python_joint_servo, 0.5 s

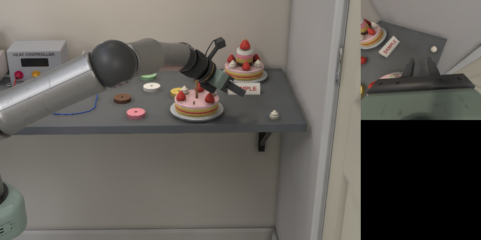R joints 49 63 67 86 65 -41 76, 791 -158 90, 78 -22 -59, -27 -96 0, 34. Torso joints 410. Camera -398 -1152 733, 63 65 -43, 72 -70 -1
arm.servo_j([0.851, 1.098, 1.165, 1.505, 1.129, -0.716, 1.326])
arm.gripper.move(0.034)
torso.move(0.410)

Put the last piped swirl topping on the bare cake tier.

arm.servo_j([0.695, 1.293, 1.212, 0.920, 1.627, -0.836, 0.593])
torso.move(0.411)
